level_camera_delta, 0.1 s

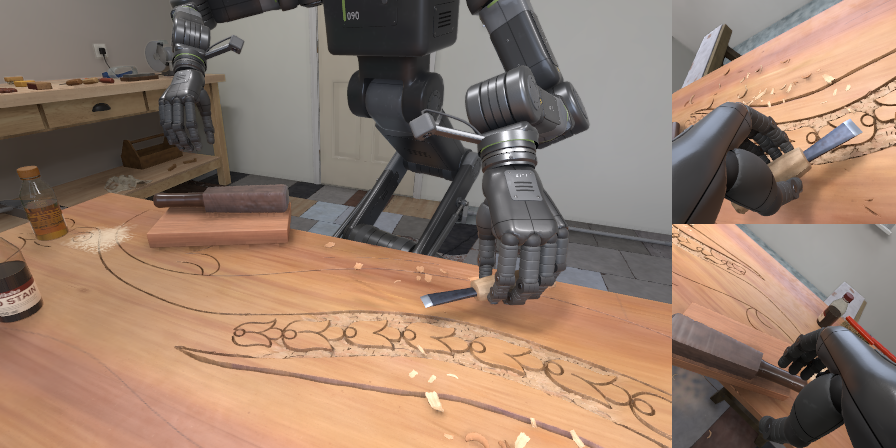R -268 166 723, 15 98 -9, -9 -7 -99, 56, tips 15 11 124, 21 82 125, 4 83 126, -12 83 122, -27 85 110. L 189 256 358, -2 100 0, -3 0 100, 25, tips 15 -27 124, 21 -66 125, 4 -66 125, -12 -64 121, -28 -63 109. Camera 339, 0 44 90, 100 0 0

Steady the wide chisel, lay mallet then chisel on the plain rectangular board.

R463494532504509508499t500500500i500501500m500500500r500500500l500500500 L465473519500501500485t500472490i499515496m501508497r500505498l500499500
